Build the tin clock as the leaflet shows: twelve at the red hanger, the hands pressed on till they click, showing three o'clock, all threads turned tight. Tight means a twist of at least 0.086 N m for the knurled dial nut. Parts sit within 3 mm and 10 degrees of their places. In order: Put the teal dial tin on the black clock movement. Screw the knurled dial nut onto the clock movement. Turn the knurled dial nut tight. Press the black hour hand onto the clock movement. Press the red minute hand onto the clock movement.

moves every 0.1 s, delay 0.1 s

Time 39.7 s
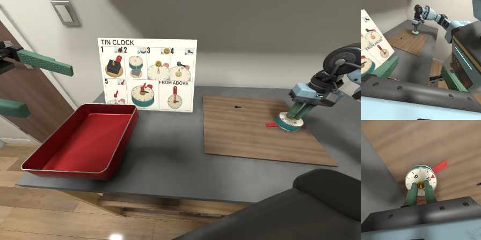C545 R611584335501600501406500535018e642543265 L447527295591541510510501401110e377562242

R500503500500552501500
R500503500500553501500
R500503500500553501500
R500503500500552501500
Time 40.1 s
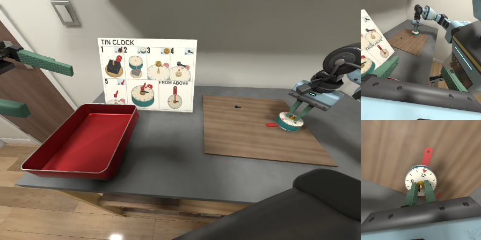C545 R611584334501600500456500590018e642542265 L447527295591541510510501401110e377562242

R500503500500552501500
R500503500500552500500
R500503500500553500500
R500503500500553500500
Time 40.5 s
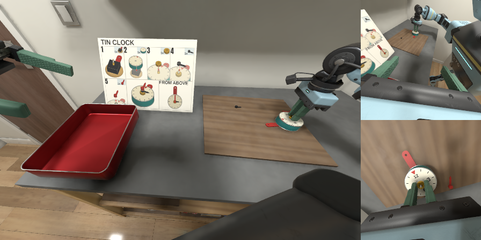C545 R611584334501600500531500595018e642542265 L447527295591541510510501401110e377562242

R500503500500552501500
R500503500500552501500
R500503500500553500500
R500503500500553500500
